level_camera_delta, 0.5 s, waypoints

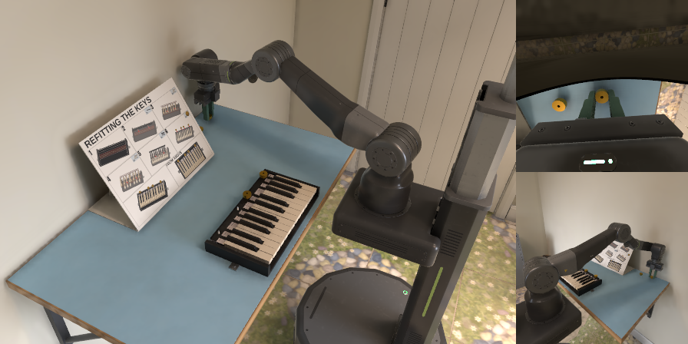R -180 981 1555, 0 100 0, 46 0 89, 22. Base. Camera 1004, 1 63 78, 100 -1 0

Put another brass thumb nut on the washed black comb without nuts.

R508426471500477500478 B500500500
